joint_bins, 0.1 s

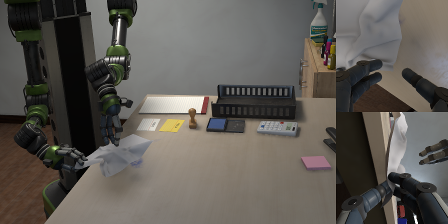R joints 24 -1 97 -137 70 116, 610 -249 5, 83 56 -1, 0 1 100, 0, tips 0 -5 145, 12 3 147, -12 3 147. L joints -35 48 62 -26 -63 -140, 723 -171 108, 22 -12 -97, 98 3 21, 30, tips 0 24 145, 12 -23 146, -12 -23 147. Torso joints 462. Camera 1964 -700 714, -80 48 -36, 53 84 -6

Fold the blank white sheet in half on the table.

128 128 128 128 128 128 0 128 128 128 128 128 128 128 128 128 128 130 124 129 132 126 61 128 128 128 128 128 128 128 128 128 128
